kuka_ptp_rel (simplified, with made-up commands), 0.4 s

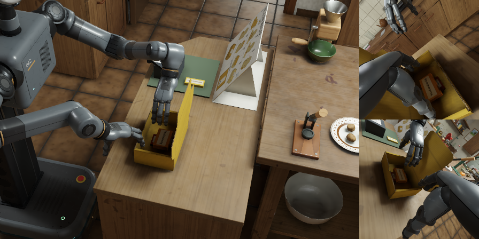R joints 39 103 -36 135 98 -39 5, 501 -220 990, 7 6 -100, 72 69 9, 96, tips 17 -13 122, 29 106 123, 6 107 124, -18 107 121. L joints 48 24 -24 94 74 -94 -37, 577 21 942, 1 -1 -100, 1 100 -1, 96, tips 17 13 122, 29 -105 124, 6 -106 124, -18 -107 121. Torso joints 595. Base. Camera 861 -1195 2179, -12 69 -72, 98 21 4

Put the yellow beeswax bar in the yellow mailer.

R: PTP_REL {A1 -0.05, A2 0.05, A3 -0.01, A4 -0.09, A5 0.18, A6 0.08, A7 -0.21}
L: PTP_REL {A1 -4.14, A2 6.44, A3 6.01, A4 3.49, A5 4.73, A6 -4.03, A7 -3.67}
L: GRIP(75.0)
L: SET_thumb({thumb_x 0.1, thumb_y -15.9, thumb_z 0.9})
L: SET_index({index_x -1.6, index_y 10.0, index_z 1.0})
L: SET_middle({middle_x 0.0, middle_y 15.8, middle_z 0.1})
L: SET_ring({ring_x 1.7, ring_y 15.4, ring_z 0.1})
